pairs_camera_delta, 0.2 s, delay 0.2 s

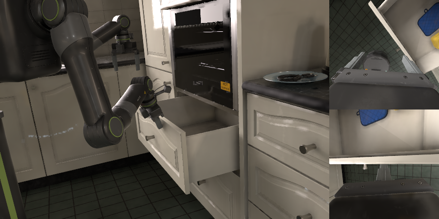R -22 65 1192, 30 73 61, 41 47 -78, 0. L -180 -197 1380, 9 96 27, 91 3 -41, 110. Camera 1109, -9 -96 -27

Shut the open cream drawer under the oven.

R: position x=+92 y=-17 z=+33 rotation rx=+4.2 ry=+11.7 rz=-10.9 grip=+1 | L: position x=+0 y=+0 z=+0 rotation rx=+0.0 ry=+0.0 rz=-0.1
